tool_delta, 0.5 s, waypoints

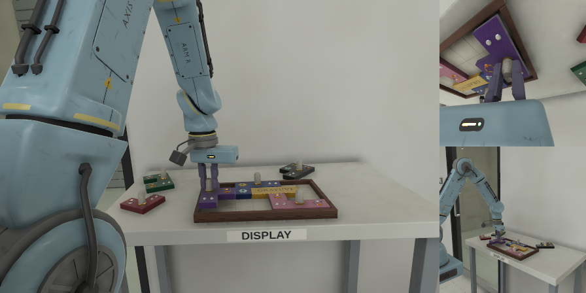R -46 220 577, 0 100 0, -95 0 30, 15. Camera 284, -1 23 97, 100 6 0

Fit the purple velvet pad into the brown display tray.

R500500510500500500490
